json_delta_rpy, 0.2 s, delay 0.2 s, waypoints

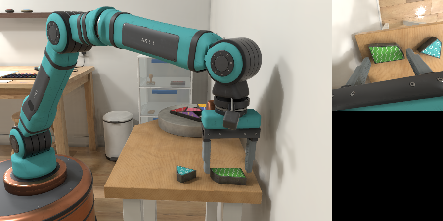R 751 -636 28, 1 0 -100, -100 1 -1, 78. Camera 601 -1197 329, 3 95 -30, 100 -4 0

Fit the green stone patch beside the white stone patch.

{"arm": {"position": {"x": -0.1, "y": 0.5, "z": -1.7}, "rotation": {"roll": 0.1, "pitch": 0.4, "yaw": 0.5}, "grip": 0.55}}
